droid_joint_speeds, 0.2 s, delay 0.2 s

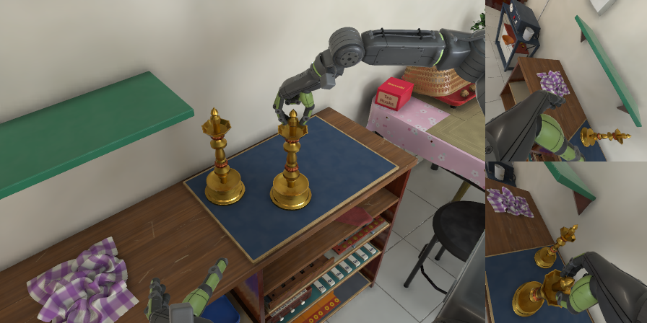R joints 119 44 -104 91 95 -62 25, 563 -179 289, 0 -1 -100, 92 39 0, 27, tips 15 26 124, 24 68 125, 6 68 125, -10 40 62, -21 39 55. L joints -11 67 46 140 -106 70 -55, 407 302 332, 61 -76 -24, -64 -65 41, 96, tips 15 12 123, 21 -106 124, 4 -106 125, -13 -107 122, -28 -104 102. Torso joints 378. Base. Camera 110 454 841, 54 -52 -66, -73 -68 -6

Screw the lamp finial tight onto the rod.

[-0.46, -0.37, 0.60, -1.04, 0.87, -0.88, -2.39, 0.76, -0.001, 0.016, 0.005, -0.005, -0.020, 0.000, 0.000, -0.020, 0.005, 0.000, -0.002, 0.011, 0.000, -0.004, 0.013, 0.00, -0.01, 0.01, 0.00, 0.00, 0.00, -0.01, 0.00, 0.000, 0.000, 0.000, 0.000, 0.000, 0.000, 0.000, 0.000, 0.000, 0.000, 0.000, 0.000, 0.000, 0.000, 0.000, 0.001, 0.000, 0.000, 0.00]
